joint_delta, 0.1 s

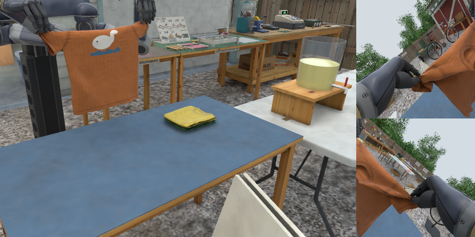R joints -26 93 52 99 -16 -114 -57, 555 -187 480, 49 28 -82, 71 41 57, 0, tips 15 41 125, 22 52 126, 3 49 125, -12 47 122, -28 49 109. L joints 47 77 -28 96 72 -80 1, 555 225 481, 49 -28 -82, -72 41 -57, 0, tips 17 -44 125, 23 -57 127, 2 -47 123, -13 -47 121, -27 -49 109. Torso joints 566. Base. Camera 1650 -597 639, -66 63 -41, 68 73 3

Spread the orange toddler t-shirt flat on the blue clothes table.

R467531530529423490444500t506543474i496473486m502489494r500501500l500500500 L514491497533502479522500t504458474i496529486m502507495l500500500 T501
